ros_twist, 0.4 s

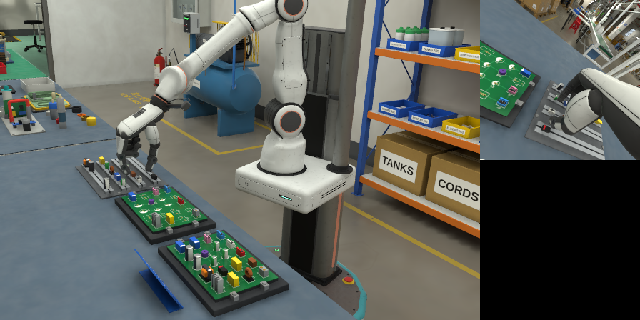R 487 -237 62, 3 0 -100, 93 -36 2, 26, tips 21 33 177, 22 100 178, 9 62 105, -14 57 93, -30 55 84. Base. Camera 1356 882 605, -72 -60 -35, -64 76 3

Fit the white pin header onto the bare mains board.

twist: {linear: {x: 0.000, y: 0.000, z: -0.001}, angular: {x: 0.00, y: 0.00, z: 0.00}}
gripper: {position: 0.027}
thumb: {thumb_x: 0.000, thumb_y: 0.000, thumb_z: 0.000}
index: {index_x: 0.000, index_y: 0.000, index_z: 0.000}
middle: {middle_x: 0.000, middle_y: 0.000, middle_z: 0.000}
ring: {ring_x: 0.000, ring_y: 0.000, ring_z: 0.000}
little: {little_x: 0.000, little_y: 0.000, little_z: 0.000}
cmd_vel: {linear: {x: 0.000, y: 0.000}, angular: {z: 0.000}}
